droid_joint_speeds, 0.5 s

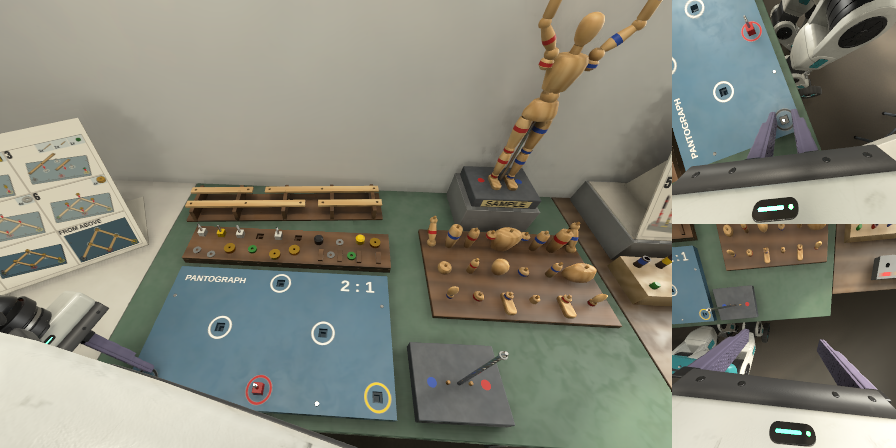R joints 101 85 -70 132 -67 112 -128, 280 -342 300, 0 0 -100, 0 -100 0, 128. L joints 43 118 -93 133 -76 39 -92, 153 366 52, 0 -38 -93, -100 0 0, 28. Torso joints 340. Base. Head 16 50. Camera 144 22 565, 62 18 -76, 28 -96 0

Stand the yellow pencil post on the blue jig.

[0.00, 0.00, 0.00, 0.00, 0.00, 0.00, 0.00, 0.00, 0.05, 0.13, 0.16, 0.07, 0.14, 0.17, -0.02, 0.79, 0.000, 0.000, 0.000, 0.000, 0.00, 0.00]
